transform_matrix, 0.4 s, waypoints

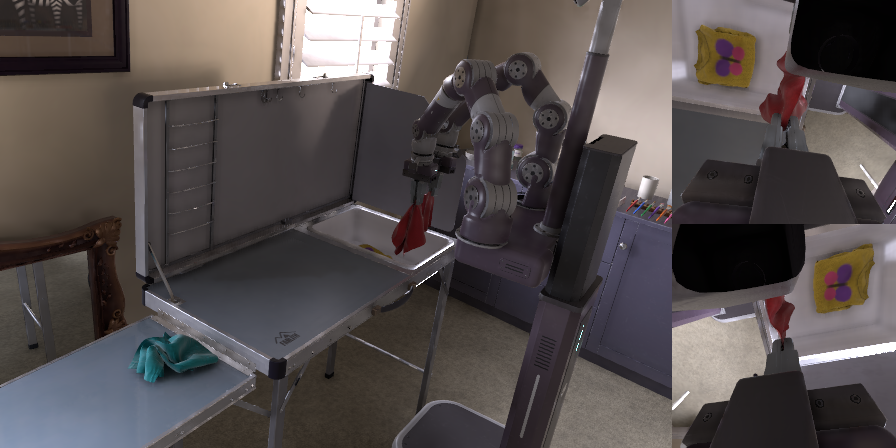R 357 -145 990, 0 14 -99, 100 -1 0, 2. L 359 -39 988, 0 -9 -100, -100 0 0, 10. Base. Camera -383 1557 1580, 50 -78 -37, -81 -57 11
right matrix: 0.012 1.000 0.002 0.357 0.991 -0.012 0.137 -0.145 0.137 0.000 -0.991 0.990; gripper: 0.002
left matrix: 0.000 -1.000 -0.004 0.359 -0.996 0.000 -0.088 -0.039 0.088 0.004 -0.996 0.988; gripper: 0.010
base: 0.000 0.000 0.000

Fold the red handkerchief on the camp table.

right matrix: 0.011 1.000 -0.003 0.379 0.990 -0.011 0.138 -0.122 0.138 -0.005 -0.990 1.002; gripper: 0.000
left matrix: 0.000 -1.000 -0.007 0.382 -0.996 0.000 -0.085 -0.016 0.085 0.007 -0.996 1.001; gripper: 0.005
